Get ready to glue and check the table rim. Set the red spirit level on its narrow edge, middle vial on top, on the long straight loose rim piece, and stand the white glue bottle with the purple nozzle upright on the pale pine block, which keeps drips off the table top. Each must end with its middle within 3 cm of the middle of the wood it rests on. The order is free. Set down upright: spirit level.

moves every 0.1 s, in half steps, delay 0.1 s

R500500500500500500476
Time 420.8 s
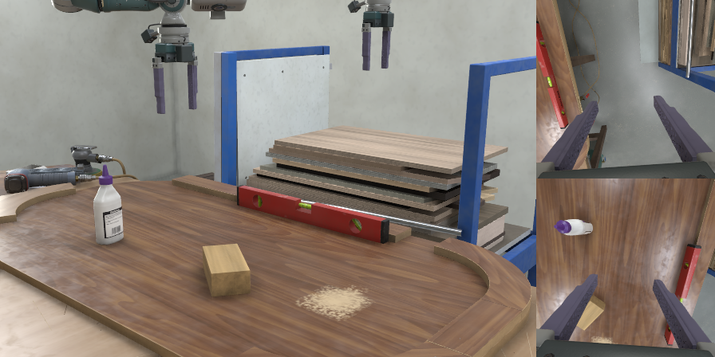C515 R450552598500600500567500574080e395486600 L573535673500600500567500574080e544475720

R511504502499500498500
R530508506496500495500
R558516509493500492500
R583522513487500488500
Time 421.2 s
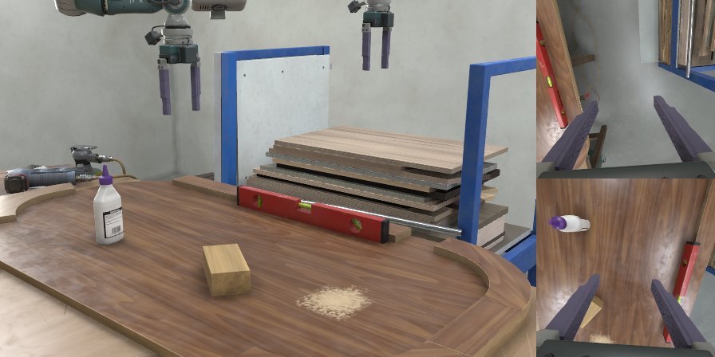C515 R455553599503600498568500574065e398490601 L573535673500600500567500574080e544475720

R602528517486500484500
R611530520483500483500
R617532518483500483500
R617532520483500483500
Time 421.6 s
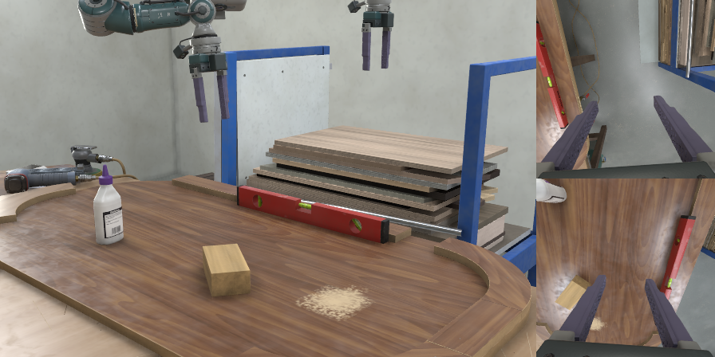C515 R477559602513598487568500574056e413501606 L573535673500600500567500574080e544475720

R615530519484500480500
R616530521484500480500
R616530521484500480500
R617530520483500481500
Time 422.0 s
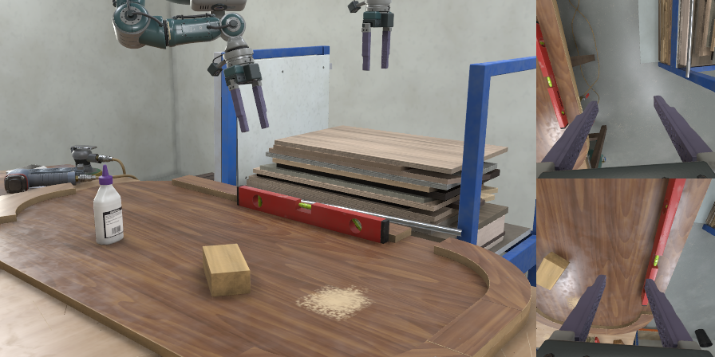C515 R499565606525594477568500574056e429506614 L573535673500600500567500574080e544475720

R610528518483500483500
R602526517486498484500
R581522514489498487500
R558516509492500490500
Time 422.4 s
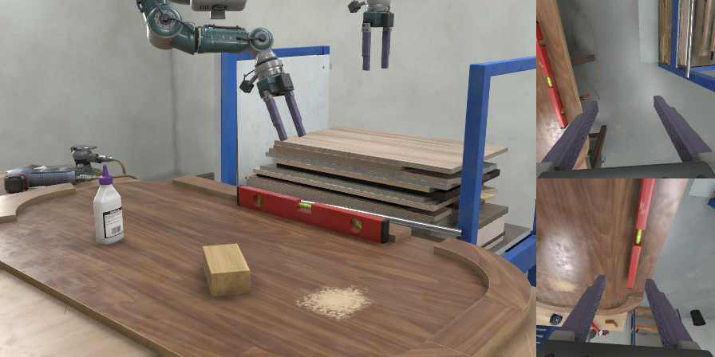C515 R519570610534588468567501574056e445506623 L573535673500600500567500574080e544475720

R534510505495500493500
hold
hold
hold
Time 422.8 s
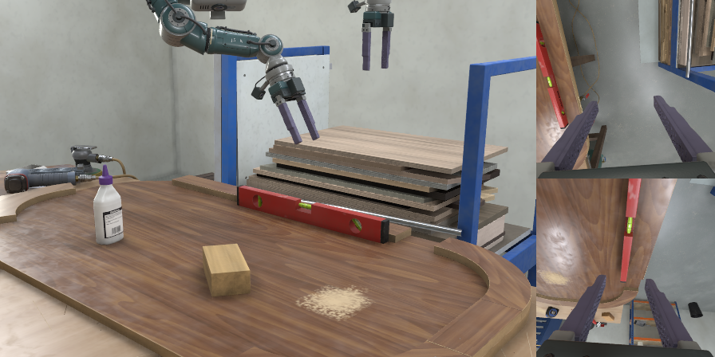C515 R524572611537587466567500574056e448505626 L573535673500600500567500574080e544475720

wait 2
R500504500 L500504500
R500514500e501512496 L500516500e500516500
R500530500e501530496 L500530500e500532500
R500546500e501544497 L500544500e500544500
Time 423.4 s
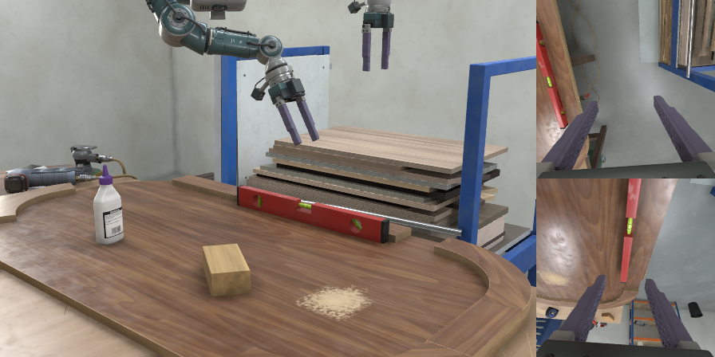C515 R524574611537587466567500574056e448508625 L573537673500600500567500574080e544478720

R500556500e503548503 L500554500e500550500
R500556500e503548503 L500556500e498550501
R500552500e501546502 L500554500e500548500
R500546500e500546500 L500546500e500546500
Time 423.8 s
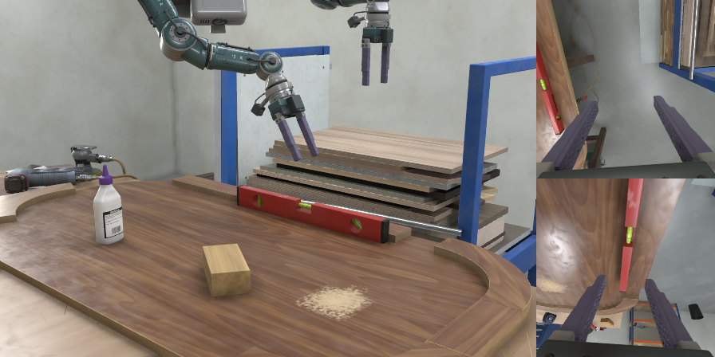C515 R524584610537587466567500574056e449517626 L573548673500600500567500574080e544488720

R500542500e500546500 L500544500e500546500
R500544500e500546500 L500544500e500546500
R500544500e500546500 L500544500e500546500
R500546500e500546500 L500546500e500546500
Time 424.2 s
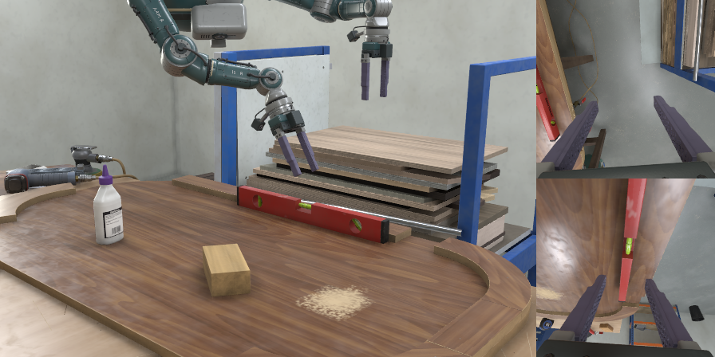C515 R524593611537587466567500574056e448526626 L573557673500600500567500574080e544497720

R500544500e500544500 L500544500e500544500
R500536500e499544496 L500536500e501540502
R500522500e498536494 L500520500e503530501
hold
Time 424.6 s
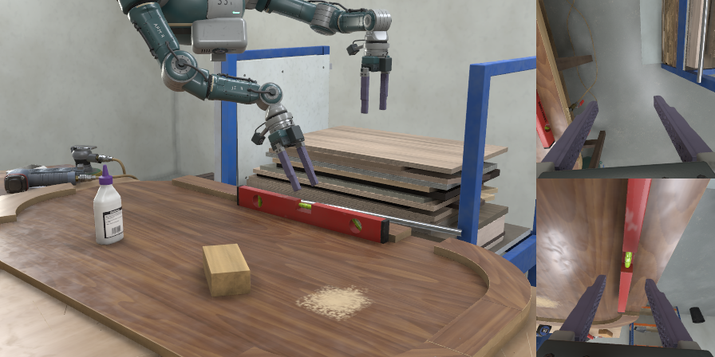C515 R524601611537587466567500574056e448535625 L573565673500600500568500574080e544505720

hold
hold
hold
L500502500
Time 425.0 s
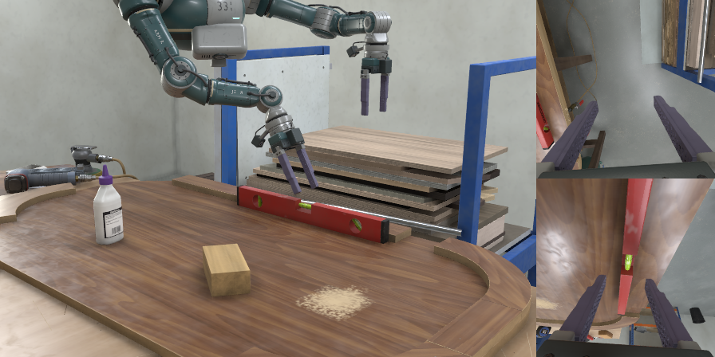C515 R524602610537587466567500574056e448535625 L573565673500600500567500574080e544505720

R500504500
R499518503
R499534503500502500485
R499548503
R498554501
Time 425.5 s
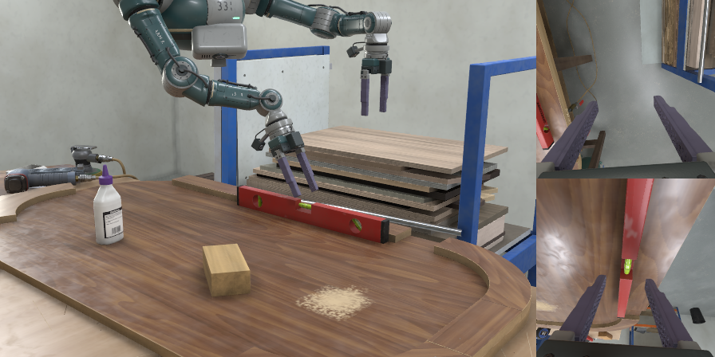C515 R523606611537587466568500574056e450535628 L573565673500600500567500574080e544505720

R498546501
R500532500
R500516500
hold
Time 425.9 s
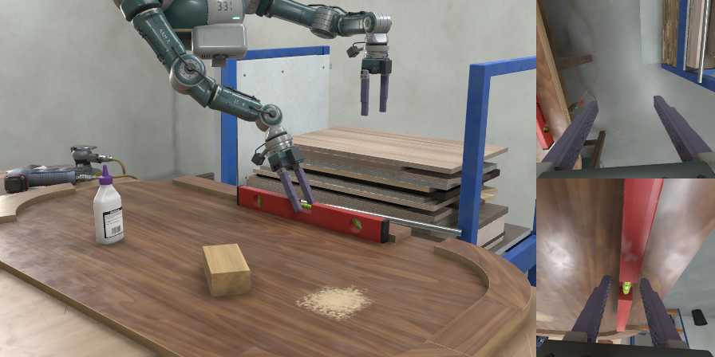C515 R523614611537587466568500574041e454534631 L573565673500600500567500574080e544505720

R500502500
R500502500500500500460
hold
R500500500
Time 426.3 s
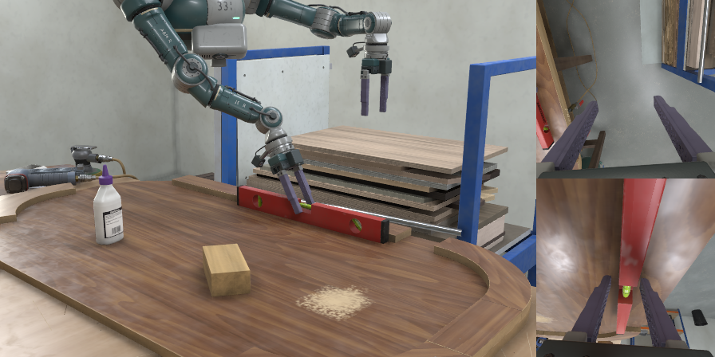C515 R523615611537587466568500574041e454534632 L573565673500600500567500574080e544505720

hold
hold
hold
hold
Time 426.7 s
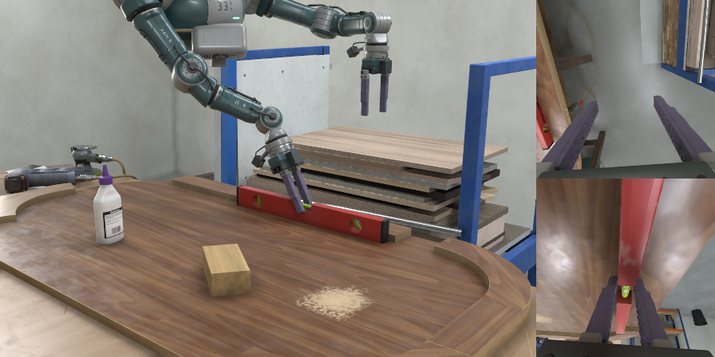C515 R523615611537587466568500574022e454534632 L573565673500600500567500574080e544505720

hold
R500498500
R500490500
R500478500
R502462499
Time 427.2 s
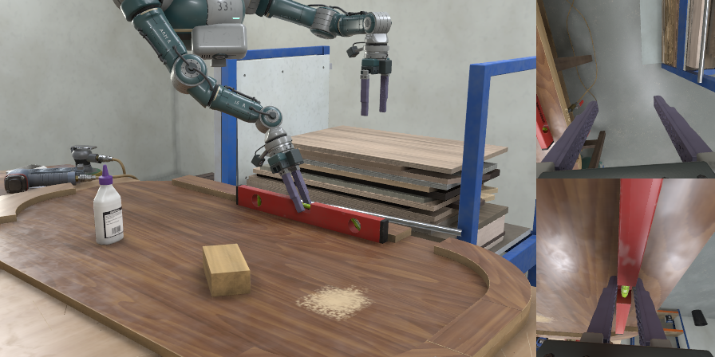C515 R523613611536587466568500574022e452534631 L573565673500600500567500574080e544505720

R502452499
R502452499
R500464500
R500480500
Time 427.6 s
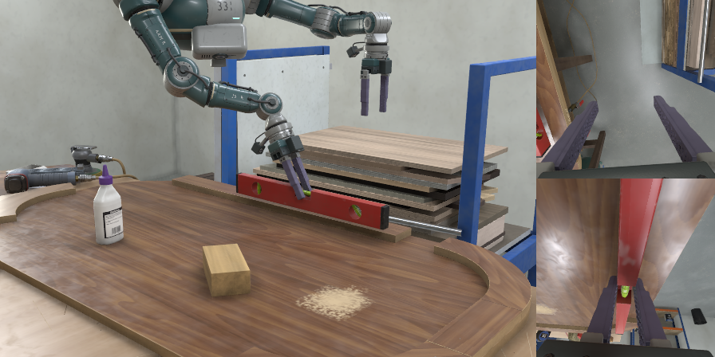C515 R523605611536587466568500574022e449536627 L573565673500600500567500574080e544505720

hold
hold
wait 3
R504498499
hold
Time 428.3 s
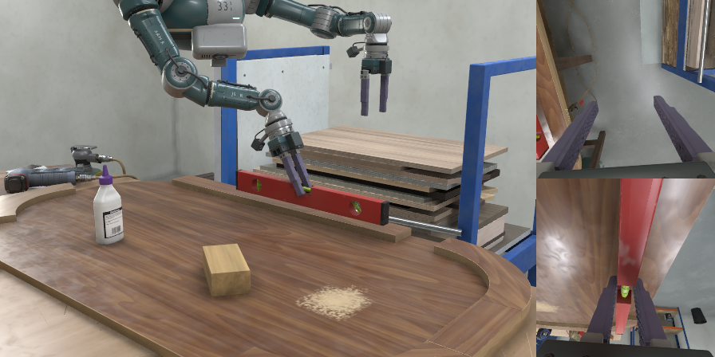C515 R523604611537587466568500574022e448536627 L573565673500600500567500574080e544505720

hold
hold
R491498516
R481498536
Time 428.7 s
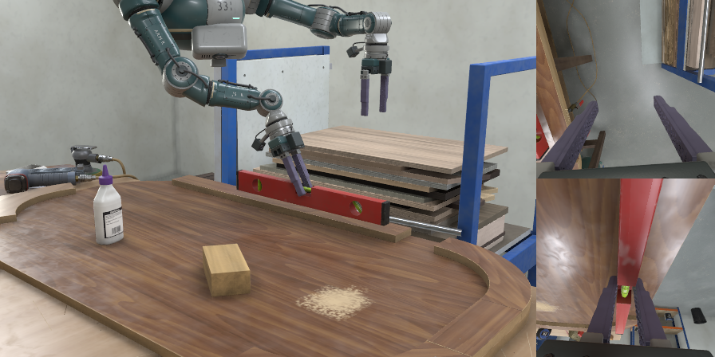C515 R523604612537587466568500574022e448536627 L573565673500600500567500574080e544505720

R465498563e466520512
R456496579
R446496593
R446498598
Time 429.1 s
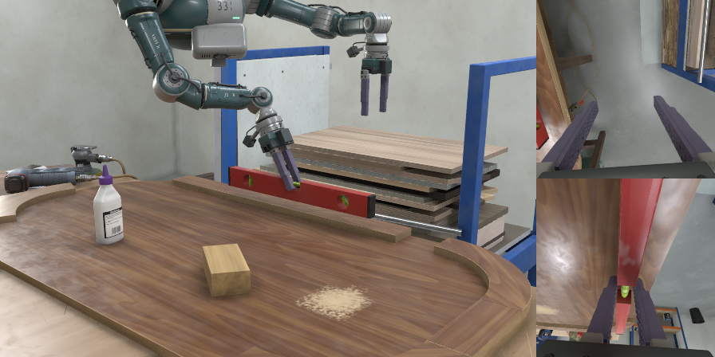C515 R515603626537586466568500573022e441540631 L573565673500600500567500574080e544505720

R448500593
R457504577
R473520550
R487534524500498500500
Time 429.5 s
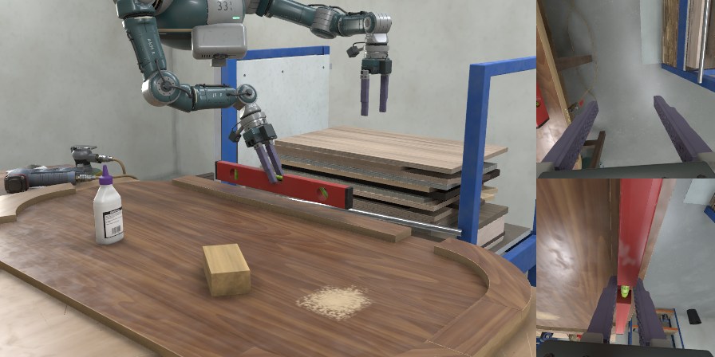C515 R506605641537586466568500573022e435544639 L573565673500600500567500574080e544505720

R496534508
R499522503
R501510502
hold
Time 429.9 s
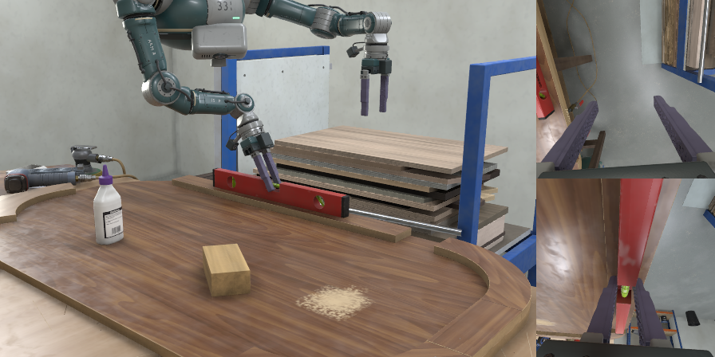C515 R506610642537587466567500574022e435544640 L573565673500600500567500574080e544505720

hold
R500498500
hold
L500500500
hold
R500500500500500500534
hold
R502502499
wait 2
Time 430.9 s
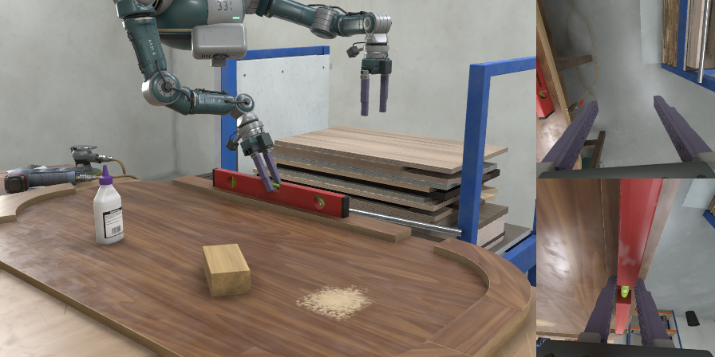C515 R506610642537586466567500574034e435544640 L573565673500600500567500574080e544505720

hold
hold
hold
hold
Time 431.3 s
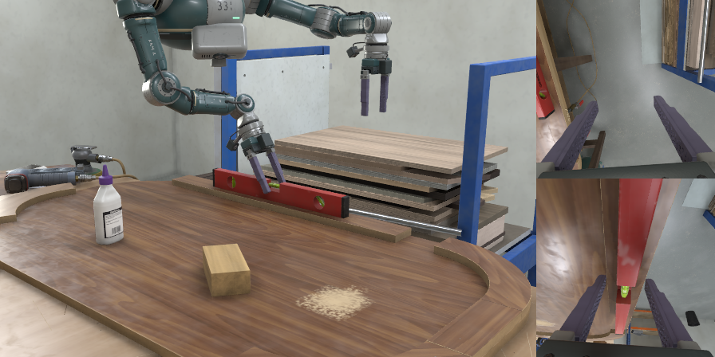C515 R506610642537587466567500574056e435544640 L573565673500600500567500574080e544505720

hold
hold
hold
R497500499
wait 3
R498480501
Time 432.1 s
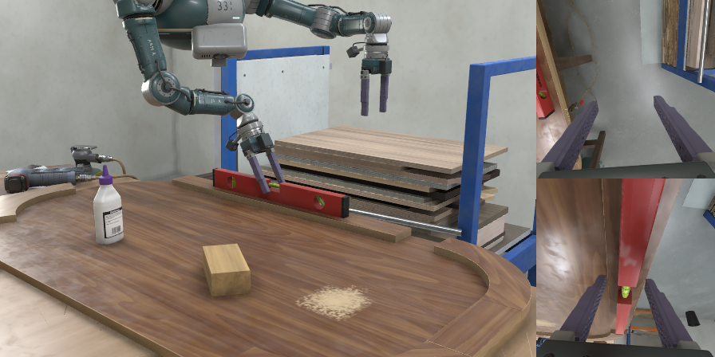C515 R506610642537587466567500574056e435544640 L573565673500600500567500574080e544505720

R497460499500502500500
R484438491499508498500
R467426480499514498506
R442438463497526497500
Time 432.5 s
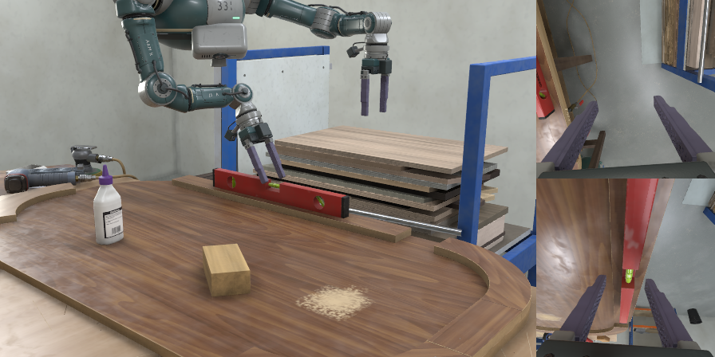C515 R503599641536586465570499571056e431544638 L573565673500600500567500574080e544505720

R422458449494534496500e443504484
R408474444492540496500e435502485
R405478440492542496500e436498487
R407478442492542496500e437496490
